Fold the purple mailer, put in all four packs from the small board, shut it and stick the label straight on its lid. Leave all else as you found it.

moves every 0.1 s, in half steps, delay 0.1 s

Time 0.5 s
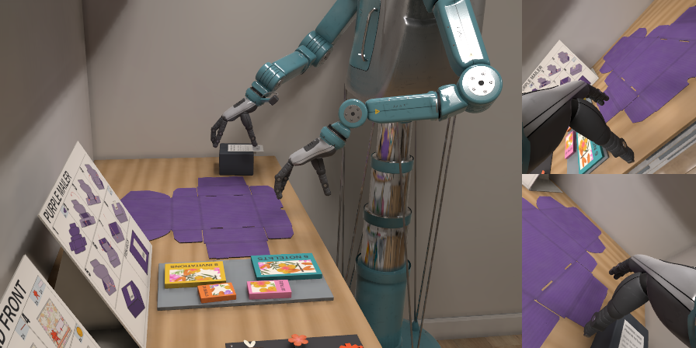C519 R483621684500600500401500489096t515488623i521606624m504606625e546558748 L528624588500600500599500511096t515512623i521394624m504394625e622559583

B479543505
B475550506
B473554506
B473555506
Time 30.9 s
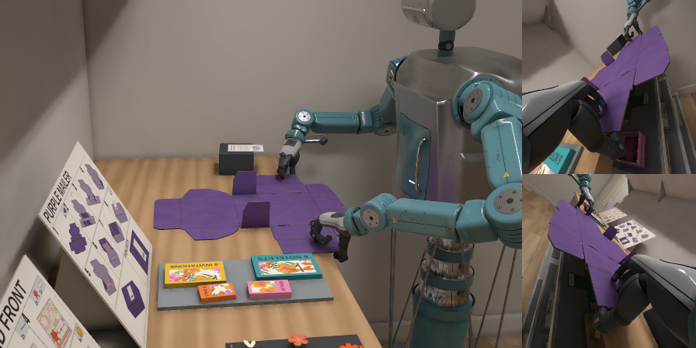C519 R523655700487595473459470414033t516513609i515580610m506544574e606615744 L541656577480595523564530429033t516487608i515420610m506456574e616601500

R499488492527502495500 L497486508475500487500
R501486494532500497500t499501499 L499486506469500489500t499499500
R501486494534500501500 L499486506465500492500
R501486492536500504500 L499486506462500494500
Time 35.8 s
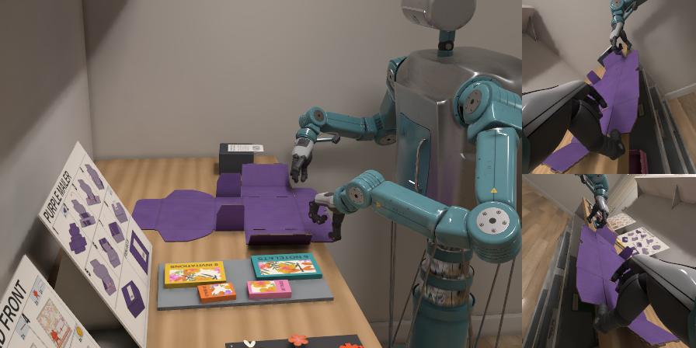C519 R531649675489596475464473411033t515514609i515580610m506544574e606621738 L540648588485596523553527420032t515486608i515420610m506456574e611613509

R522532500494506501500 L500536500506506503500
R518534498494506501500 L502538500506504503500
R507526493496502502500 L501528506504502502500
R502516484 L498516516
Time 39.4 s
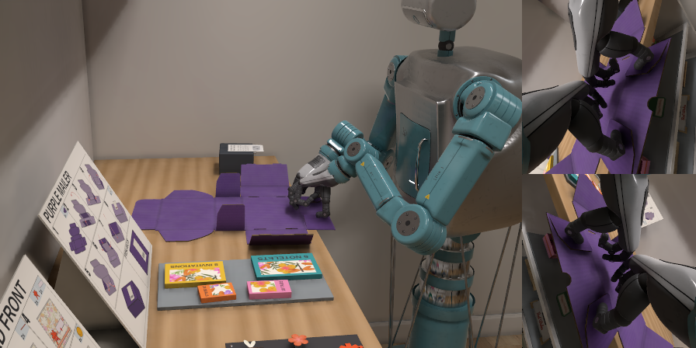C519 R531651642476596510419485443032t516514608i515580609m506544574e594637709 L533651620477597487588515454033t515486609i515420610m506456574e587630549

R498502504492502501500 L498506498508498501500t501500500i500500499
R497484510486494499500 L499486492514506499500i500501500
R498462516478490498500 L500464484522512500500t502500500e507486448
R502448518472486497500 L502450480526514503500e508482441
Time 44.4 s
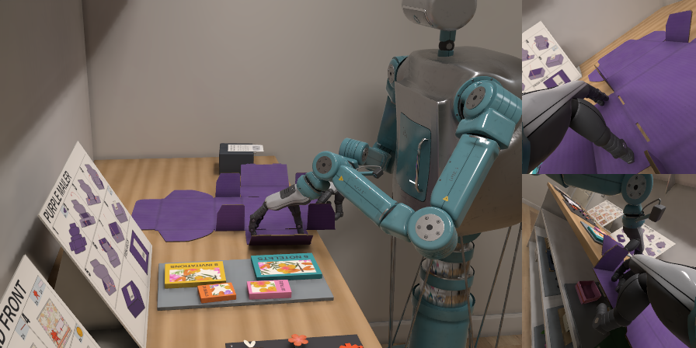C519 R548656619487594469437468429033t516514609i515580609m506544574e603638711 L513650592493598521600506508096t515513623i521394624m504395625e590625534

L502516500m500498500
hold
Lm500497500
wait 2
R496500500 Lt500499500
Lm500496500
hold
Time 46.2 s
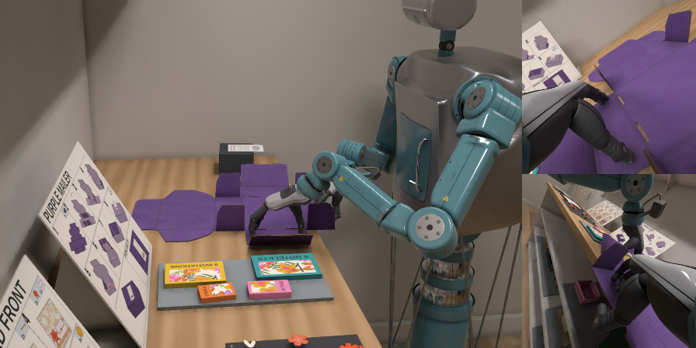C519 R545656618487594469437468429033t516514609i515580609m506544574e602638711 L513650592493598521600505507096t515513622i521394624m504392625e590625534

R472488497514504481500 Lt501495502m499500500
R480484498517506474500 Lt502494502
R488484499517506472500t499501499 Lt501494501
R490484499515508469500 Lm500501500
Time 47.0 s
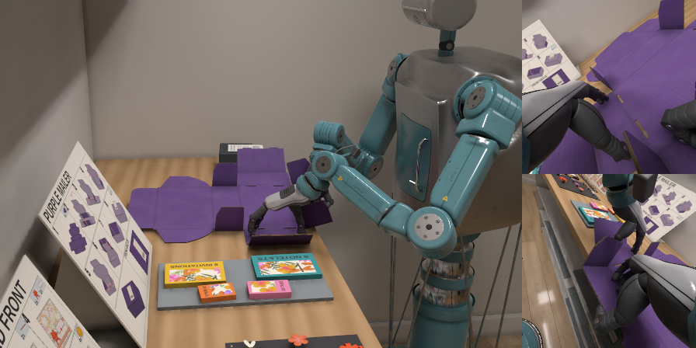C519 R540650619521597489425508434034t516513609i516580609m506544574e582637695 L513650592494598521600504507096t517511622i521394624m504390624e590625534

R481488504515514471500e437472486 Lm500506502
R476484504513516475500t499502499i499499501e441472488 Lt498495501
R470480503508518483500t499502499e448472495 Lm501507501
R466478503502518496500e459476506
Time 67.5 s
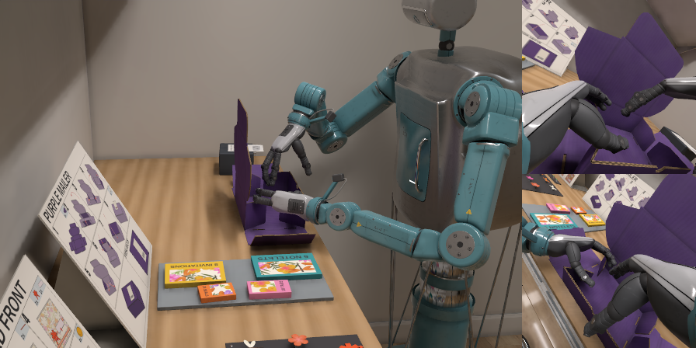C519 R521626629513598488414505449096t515488623i521606624m504607625e555619702 L511635613469517593595513529070t515496624i521410625m504412625e608633535

R458486594485480527500 Lm498500501
R458490600485480525500
R457492602485480525500
R455492602483480526500
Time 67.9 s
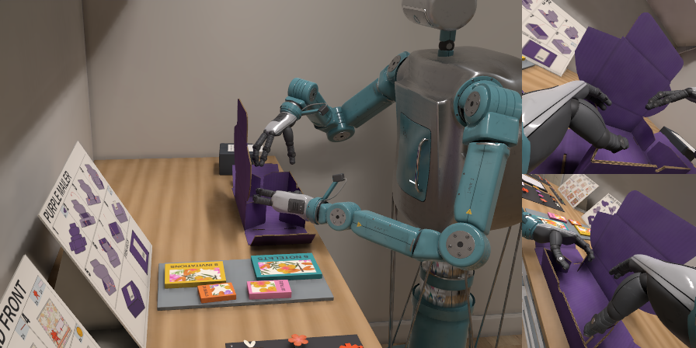C519 R512622649497597478424483437096t515488623i521606624m504607625e564616725 L511635614469518593595513529070t515496624i521410625m504410626e608633535

R455492602485478527500 Lt497500500
R455492602485478527500e555472556
R455492602485480527500e543486535
R456492600485480527500e529498515
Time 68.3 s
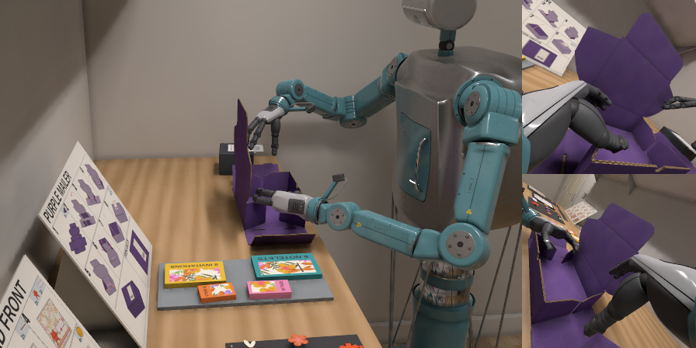C519 R502620670482592465441462429096t515488623i521606624m504607625e578609741 L511635614469518593595513529071t515496625i521410625m504410626e608633535

R453512586488482523500
R453536564490486517500
R468536535495492510500 Lm498501499
R487516511 Lt497500499
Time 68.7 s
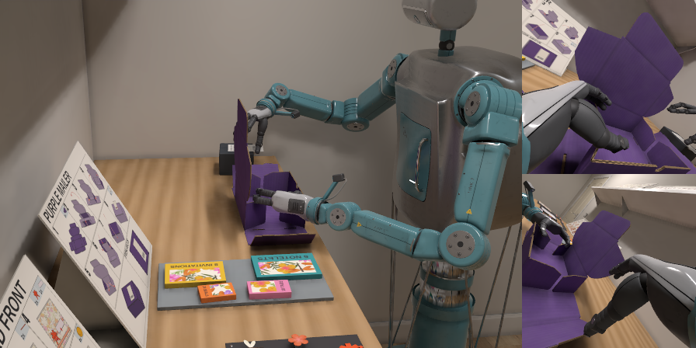C519 R492623687474585454456447428096t515488623i521606624m504607625e581611741 L511635614469518593595513529071t515496625i521410625m504410626e608633535

hold
hold
R498502500500500500500
Lm497501501
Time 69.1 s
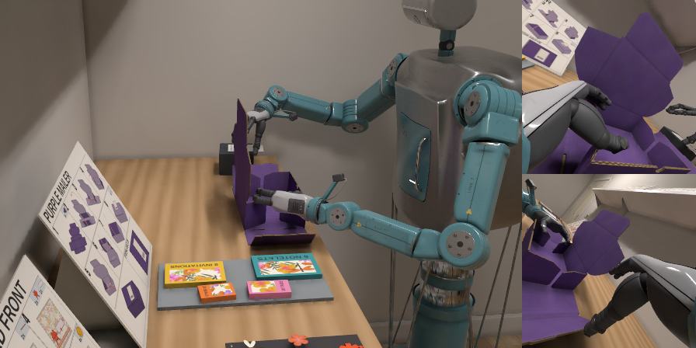C519 R491624687473585454457447427096t515488623i521606624m504607625e580612740 L511635614469518593595513529071t515496624i521410625m504410625e608633535

R500516500498500502500
R502550500496498504500 L494520499t496500500
R503578490489494505500 L492520499
R510580465485490507500
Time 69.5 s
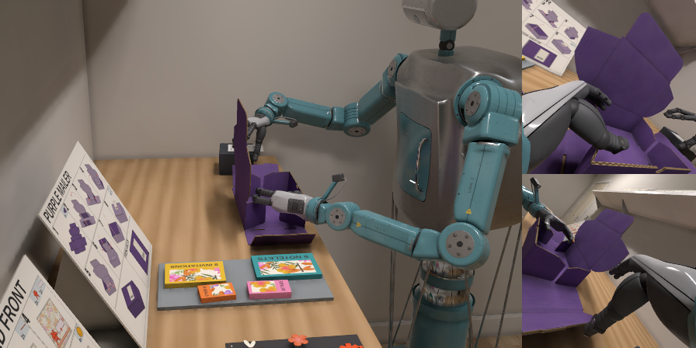C519 R492631687472583452459444428096t515488623i521606624m504607625e581615738 L511635614469517593595513529071t515497624i521410625m504411626e608633535

R513566447485488509500 Lt496499500
R512538445489488507500 Lm498500500
R509516455492492503500
R505504470494494501500 Lt497498501
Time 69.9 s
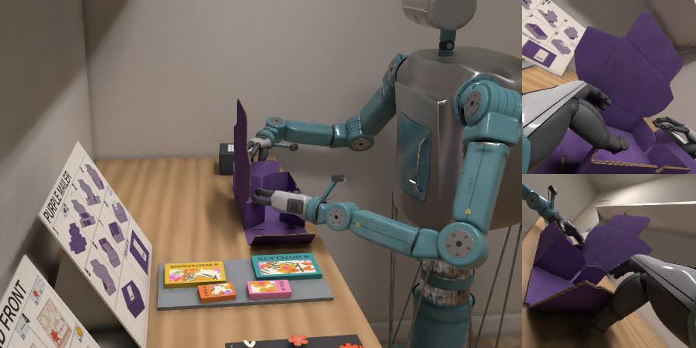C519 R495642676472576441468435431096t515488623i521606624m504607625e583624729 L511635614469517593595513529071t515497624i521410625m504411626e608633535

R504498484496496502500 Lm497499500
R503490492
R501476492 Lt498501500m498500500
R501458486500500500500 Lt500497500i500503500m499502500
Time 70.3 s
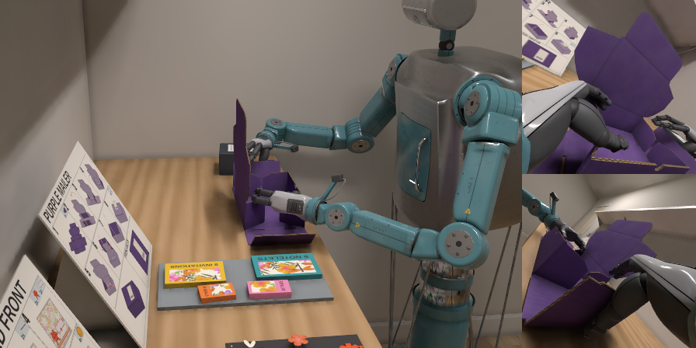C519 R496640673473574439470433432096t514487623i521606624m504607625e583625727 L510635614469517593595513529071t514496625i521410625m504410626e608633535

R502448478t502501500 Lt501490500i500507500m500504499
R503444468t503503501 Lt501483499i500512500m499507499
R504450462 Lt500485499i500509500m499505500
R504464464t504505502 Lt499494499i500502500m498502500
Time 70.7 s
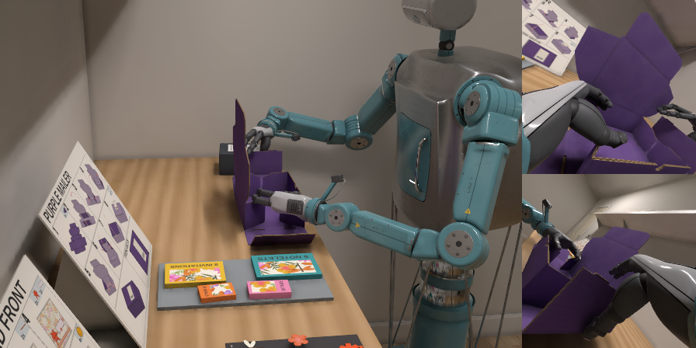C519 R496629668473575439470433432096t513486622i521606624m504607625e581623729 L510635613469517593595513529054t517486625i521419625m506413625e608633535

R500488484t504506502 Lt498503500i500496500m498499500
R493520529t504507502 Lt497508500i500493500
R490552557t504506502 Lt497509500i500494500m498498500
R493572552t503505501e513510495 Lt497507500i500496500
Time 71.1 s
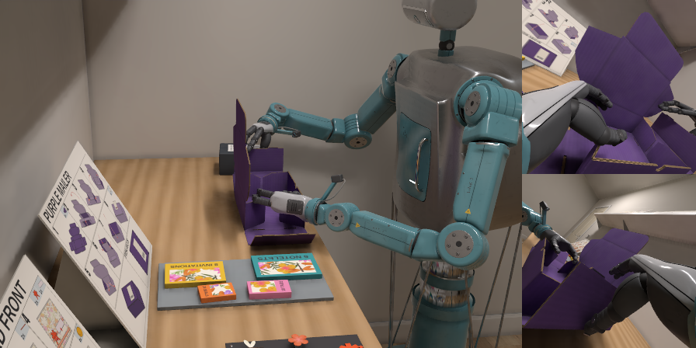C519 R496628669473575439470433432096t516490623i521606624m504607625e581622729 L510635613469517593595513529057t518486625i521416626m506412625e608633535

R496572524498498502500e507512489 Lt497505500i500497500
R501550492498496502500e500512484 Lt497504500
R502522476500492500500t498496499e493508485 Lt497503500i500498500m498500501
R504502478500488500500t497494499 Lt497503500
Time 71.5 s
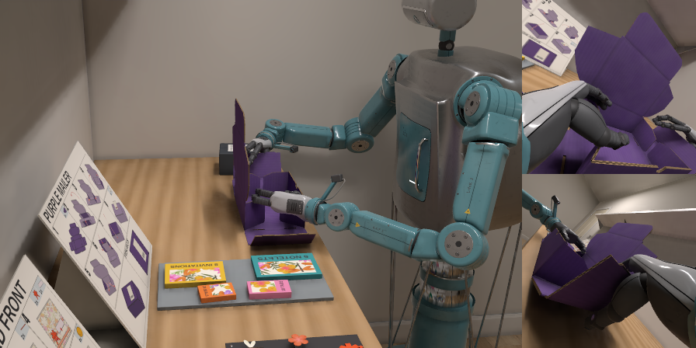C519 R496640672474573437472432432096t518494624i521606624m504607625e582625727 L510635614469517593595513529065t518492625i521413626m506411625e608633536

R506488484498486500500t497494498
R506476484496484502500t498496498 Li500499500
R506466482492482503500
R508462479488480503500
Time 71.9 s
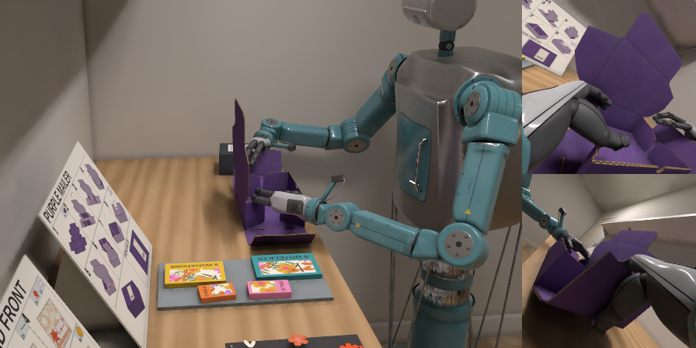C519 R498637668480571433481430431096t515487622i521606624m504607625e579625725 L510635614469517593595513529069t518494625i521411626m506410626e608633536

R509462475488476501500t500501500 Lt497498500i500501500
R509464473488474501500t500502501 Lt497497500i500502500m498502500
R509470471486474501500t501504502
R509476469486474501500t501506502
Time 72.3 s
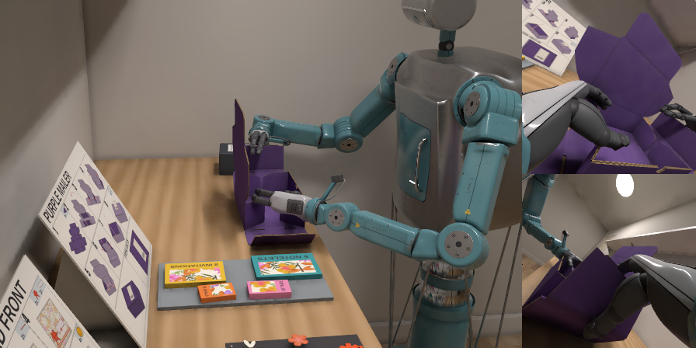C519 R500629662492564424494424436096t514485621i521606624m504607625e572623722 L510635614469517593595513529067t518493625i521412626m506410626e608633536

R509484467484476500500t502508503 Lt497500500m498501500
R507490471482476500500t502508502 Lt497501500i500499500
R504494480484480498500
R501498490t502505501 Lt497502499
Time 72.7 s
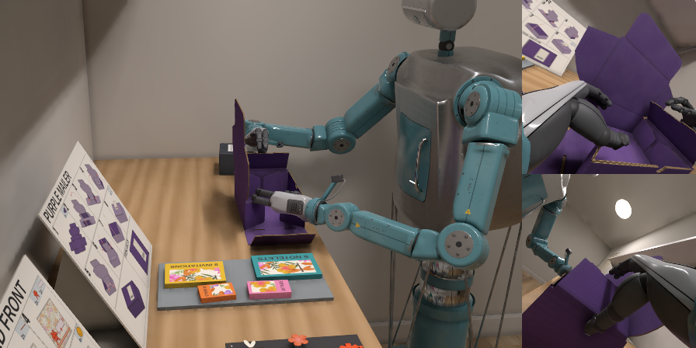C519 R503625656506555417505416445096t515491623i521606624m504607625e565622715 L510635614469517593595513529066t519493625i521413626m506410625e608633536

Rt501503500 Li500499500
R500500498500500500500t501501500 Lm498500500
hold
Lt496501500i500499500
Rt501501500
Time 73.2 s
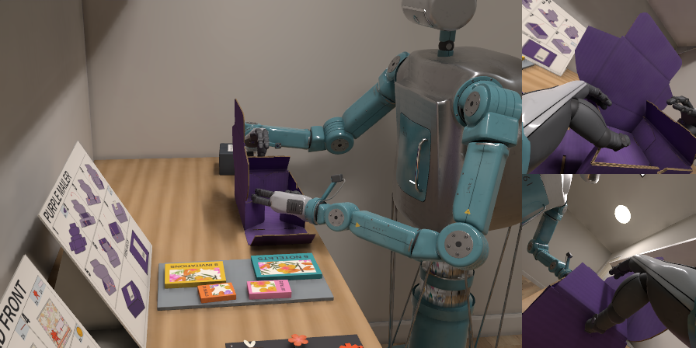C519 R503624655509553416506415447096t516491623i521606624m504607625e563622714 L510635614469517593595513529068t519494624i521412626m506410625e608633536

hold
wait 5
Rt501502500i501501499m500489501
Ri501490503m499489501
Ri503489503m499489501
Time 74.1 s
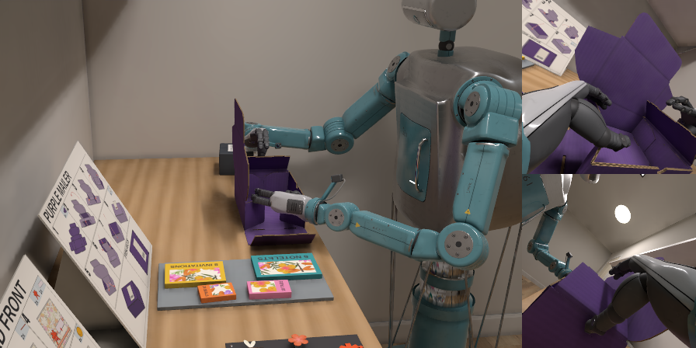C519 R503624655509553416506415447096t516491623i521605624m504602626e563622714 L510635614469517593595513529070t519495625i521411626m506410625e608633536

Ri503489503m498492502
Rt501501501i502488502m499493502
Ri500489502m499492502
Ri499489501m500491501
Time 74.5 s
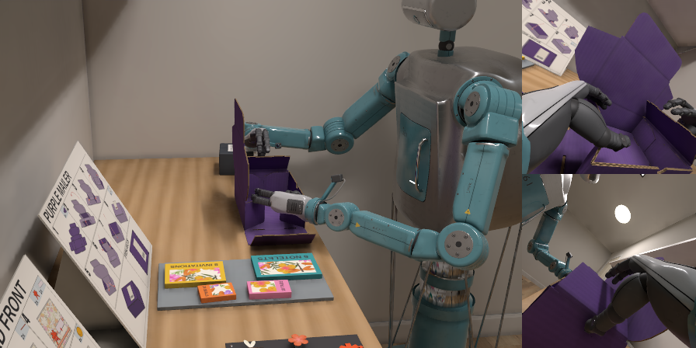C519 R503624655509553416506415447084t516491623i524591628m503591628e563622714 L510635614469517593595513529070t519495625i521411626m506410625e608633536

Ri499489500m500491500
Ri499489500m501491500
Ri499489500m501491500
Ri499489499m501492500
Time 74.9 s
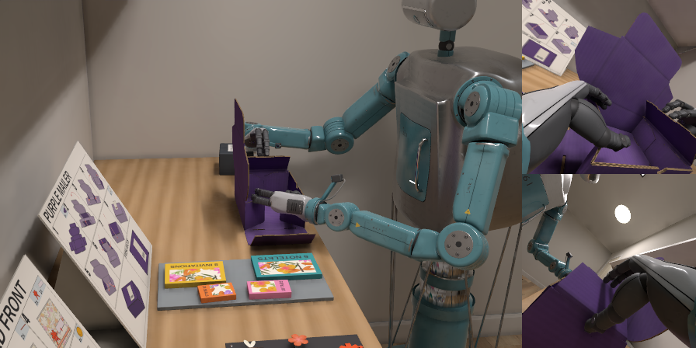C519 R503624655509553416506415447072t516492623i523577629m503580628e563622714 L510635614469517593595513529070t519495625i521411626m506410625e608633536

Ri499489498m500492499
R498502498500498500500i499489498m500491499
R501508494506494503500i499490498m500492499
R501514490515492510500i499492498m500492499
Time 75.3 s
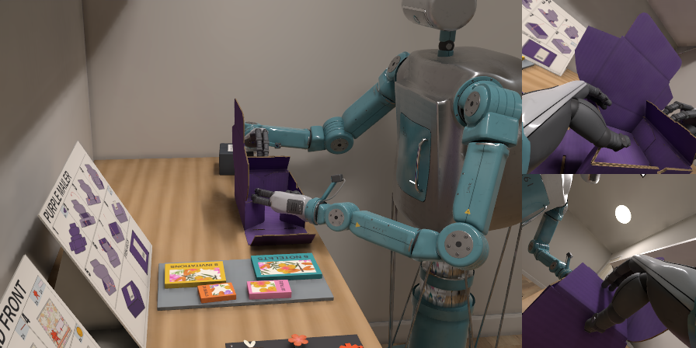C519 R503624655509554416507416447059t516492623i522563627m503570627e563622713 L510635614469517593595513529070t519495625i521411626m506409625e608633536

R503518486522496516500i500491498m500492499
R504520484526500521500i500492498m501492498
R504522482528504523500m501492498
R502522482528504523500i500498500m501492498
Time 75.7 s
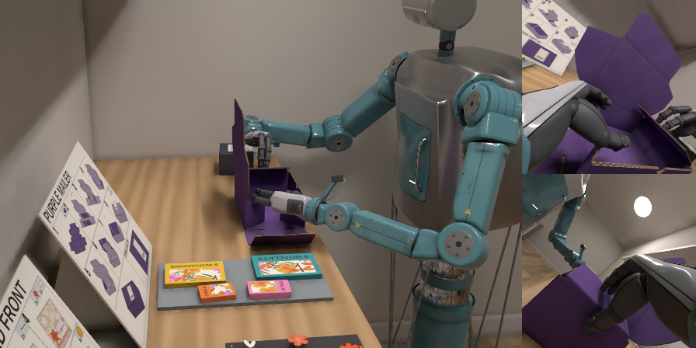C519 R504629653503568427518428433050t517492623i522554625m504560626e562621715 L510635614469517593595513529070t519495625i521411626m506409625e608633536

R500524484528506525500i500501500m500493498
R500524484525506527500t499502500i500502501
R499522486523508527500e514500520
R497522486523508527500
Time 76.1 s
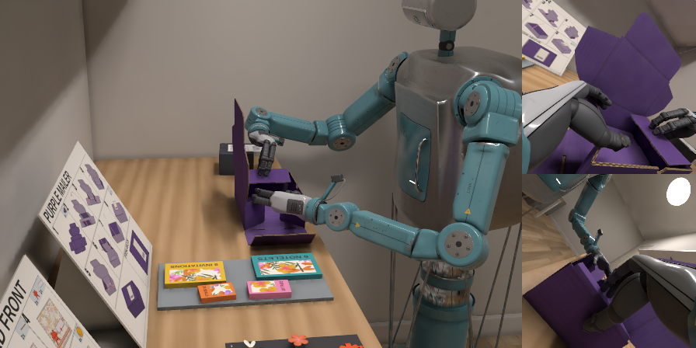C519 R504633650486581443527447419047t518492623i522555625m504552624e565621718 L510635614469517593595513529069t519495625i521411626m506409625e608633536

R497522488521510526500
R495520487519510526500
R493522489519510526500
R493524493519512528500
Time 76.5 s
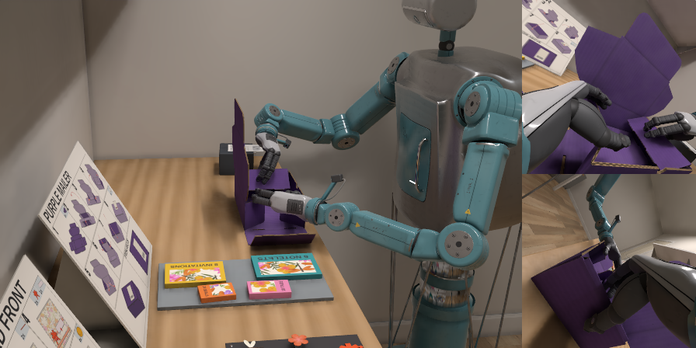C519 R503637649466584458529467410047t517492623i522556626m504552624e568621722 L510635614469517593595513529069t519495625i521411626m506409625e608633536

R494526495517512528500
R496526498513512527500
R496528504511512529500
R497528510507510527500
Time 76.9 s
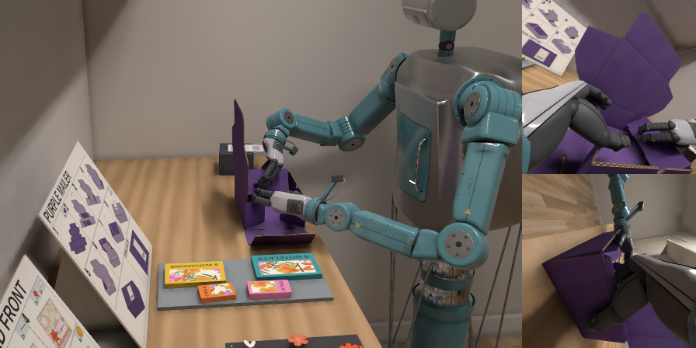C519 R501642649445579472526484405046t516493623i522556626m504552624e573623724 L510635614469517593595513529069t519495625i521411626m506409625e608633536

R499532514504506521500
R499534514503504512500t503500500
R499524506501502508500
hold
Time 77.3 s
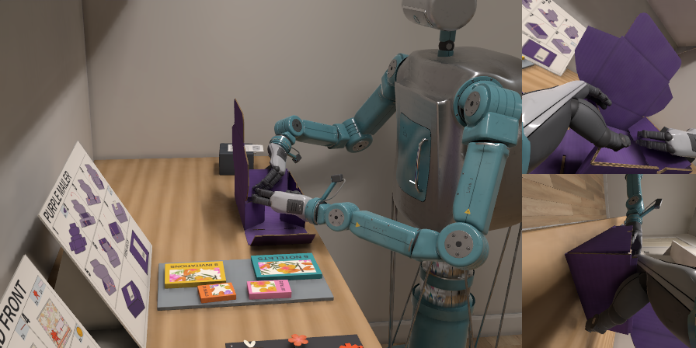C519 R500646652435572478524491403046t516493623i522556626m504552624e579624726 L510635614469517593595513529070t519495625i521411626m507409625e608633536

Rt500501500
hold
R498508498500504500500
R498512502504506500500
R500516504508508501500
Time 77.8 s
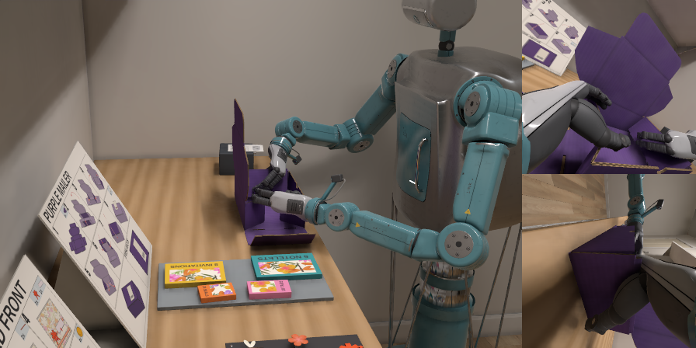C519 R500646652434572477524491403046t516493623i522556626m504552624e580625726 L510635614469517593595513529069t519495625i521411626m506409625e608633536

R499520506510510501500
R499520508510512501500
R499520508512512501500
R499520510512512501500
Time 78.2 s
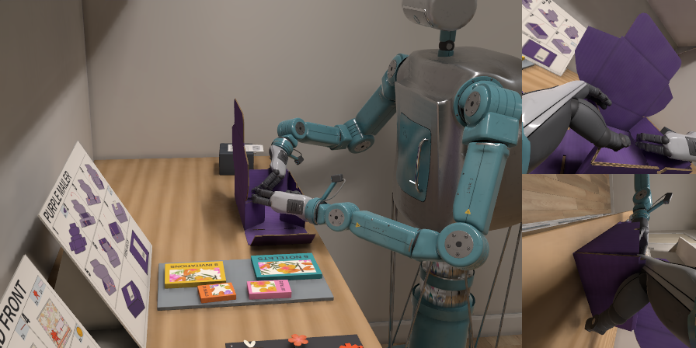C519 R500648654432572485518497402046t516493623i522557626m504553624e581625726 L510635614469517593595513529069t519495625i521411626m506409625e608633536

R499520510510512503500m501498499
R499520510510512503500m501496499
R499520510508508503500m501495498
R499518508506506503500
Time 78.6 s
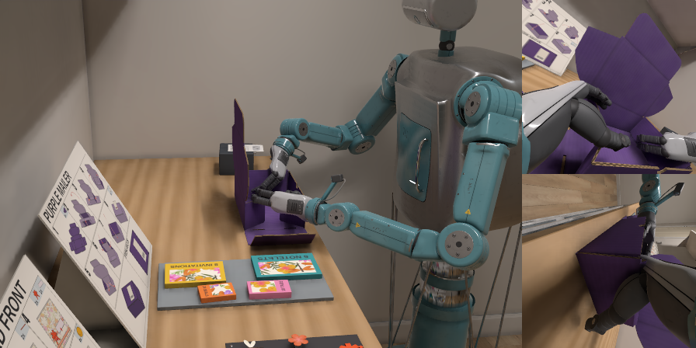C519 R500649655432573494512503401047t516493623i522557626m505554624e581626725 L510635614469517593595513529069t519495625i521411626m507409625e608633536

R500510504502502502500
R500500502496498504500
R500496504488492503500m499498499
R497492508482484500500m499497498
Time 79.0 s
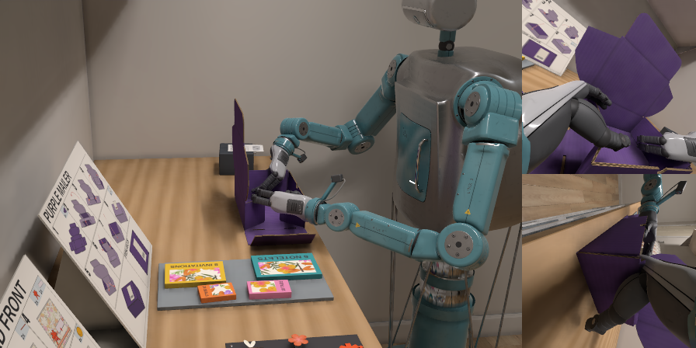C519 R500648656432573494513504401047t516493623i522557626m505554624e581625726 L510635614469517593595513529069t519495625i521411626m507409625e608633536

R495492512478480498500m499496498
R493492513478482498500m499495498
R493500509m500494498
R493510507498498502500i500498499
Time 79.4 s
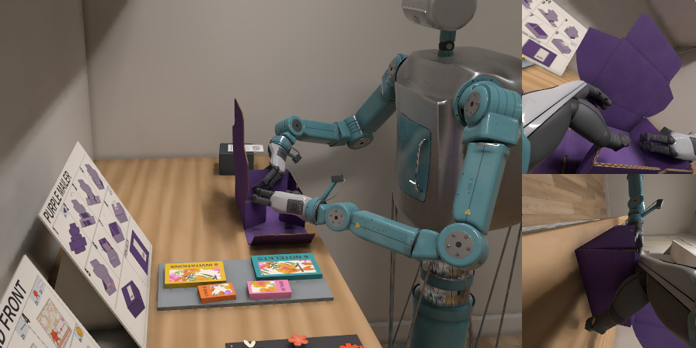C519 R500646656435572476524490404046t516494623i522556626m504553624e581622730 L510635614469517593595513529069t519494625i521411626m507410625e608633536

R495514506504504502500i500497499
R495516506508506503500m501495497
R497518506508506503500i500497499m501496497
R498518504508506503500i500496499m501497497
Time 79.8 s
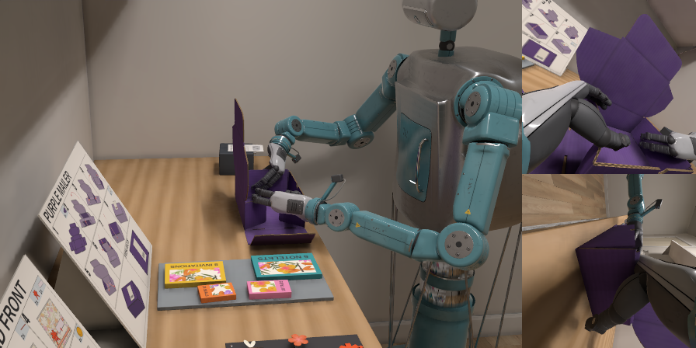C519 R500647656434572479523492403044t517494623i522554625m504551624e581622730 L510635614469517594595513529068t519494625i521411626m507410625e608633536

R497518506m501498498
R497520506502502502500m501499499
R497520508500502502500m501500500
R497522508m501501501
